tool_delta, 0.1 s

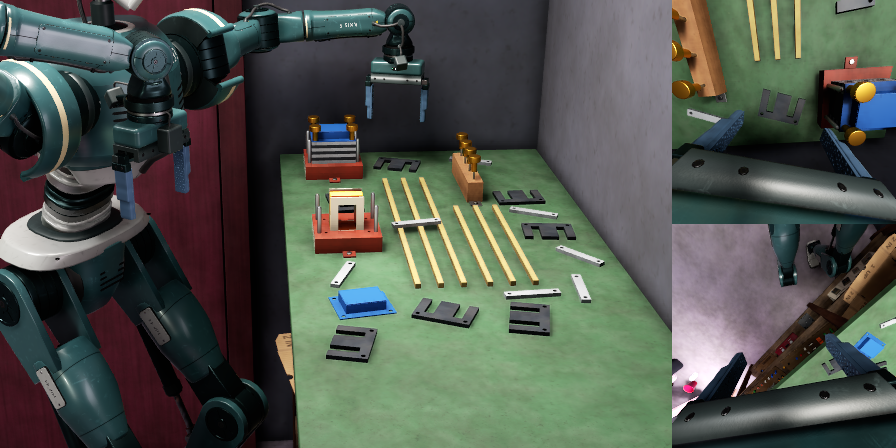R -260 572 1439, 0 100 0, 52 0 86, 110. L 135 699 2253, -1 100 -4, -98 0 22, 106. Base. Camera 1623, 0 39 92, 100 0 0

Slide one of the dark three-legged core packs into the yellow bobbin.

R500500500 L463497535500495503500 B500500500
